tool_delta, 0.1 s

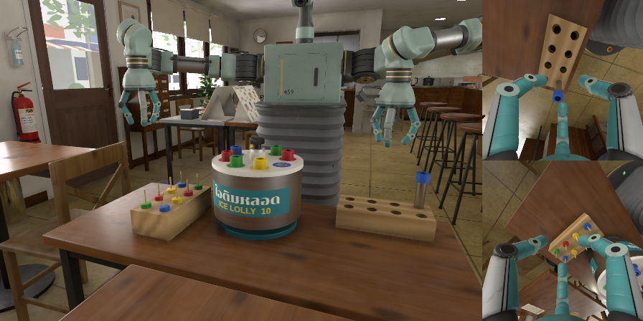R -299 120 954, 0 100 -1, 99 -1 -11, 56, tips 0 -36 147, 31 18 147, -31 18 147. L 401 165 836, -1 100 0, -43 -1 90, 57, tips 0 37 147, 32 -18 146, -31 -18 146. Base. Camera 1129, 0 25 97, 100 1 0

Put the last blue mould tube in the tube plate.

R500500500500500500501t500500499i500500500m501500500 L445454521501499509499t500500500i500501500m500500500 B500500500
